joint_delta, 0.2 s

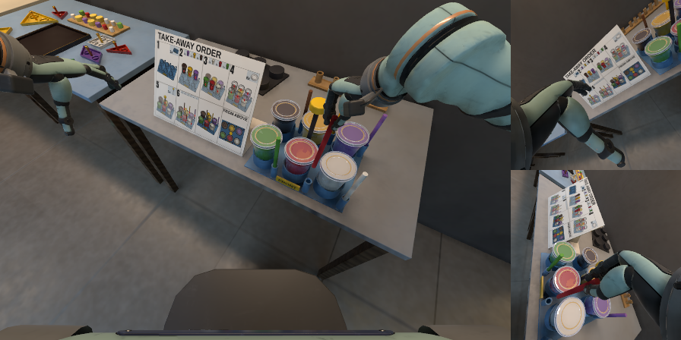R joints 66 64 -38 133 102 -111 97, 420 -154 291, 0 0 -100, 97 26 0, 6, tips 13 28 105, 21 45 106, 5 47 105. L joints 63 102 -41 129 110 -74 59, 417 294 325, 0 -1 -100, -97 24 0, 81, tips 13 24 95, 18 -102 96, 3 -103 97. Torso joints 287. Base. Head 0 52. Camera 109 1 583, 55 0 -83, 0 -100 0

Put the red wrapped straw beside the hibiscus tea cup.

R473496493515466510502497t500502500i499499499m500499500 Lt500500500i500500500m500500500 B500500500
